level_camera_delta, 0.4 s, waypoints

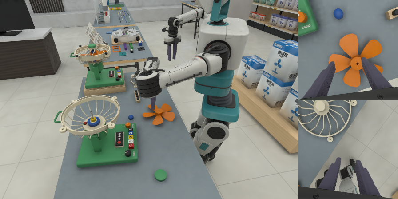R 159 545 1285, 0 100 0, 80 0 60, 38. L 10 643 848, 1 100 0, 6 0 100, 68. Base. Camera 756, -1 59 81, 100 2 0

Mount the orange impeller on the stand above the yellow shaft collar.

R500500500 L533552526500501501500 B500500500
